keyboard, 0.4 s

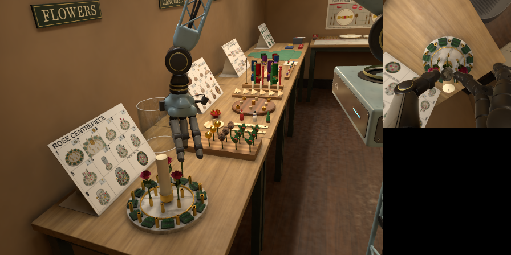R -74 456 899, -8 100 -3, 34 0 -94, 29, tips 0 -28 175, 30 109 169, 0 25 178, -30 109 169. Camera 692, -3 41 91, 100 7 0

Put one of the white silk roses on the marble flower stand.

> a4 f11 s8 x15
